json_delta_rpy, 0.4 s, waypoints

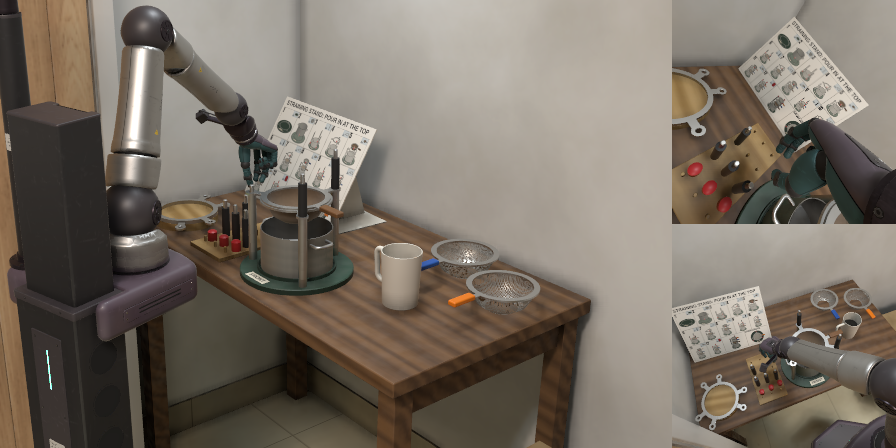R 582 138 180, 1 0 -100, 99 15 1, 24, tips 15 28 124, 24 66 125, 6 66 126, -10 40 66, -21 39 60. Base. Camera -1103 -1334 937, 75 55 -36, 59 -81 1

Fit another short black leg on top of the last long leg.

{"arm": {"position": {"x": -21.0, "y": 46.6, "z": -59.0}, "rotation": {"roll": -0.2, "pitch": 0.7, "yaw": 3.5}, "thumb": {"thumb_x": 0.2, "thumb_y": 0.4, "thumb_z": 0.0}, "middle": {"middle_x": 0.0, "middle_y": 0.5, "middle_z": -0.1}, "ring": {"ring_x": -0.1, "ring_y": 0.4, "ring_z": -0.5}, "little": {"little_x": 0.3, "little_y": 0.1, "little_z": 0.0}}, "base": {"forward": 0.0, "left": 0.1, "turn_left": 0.0}}
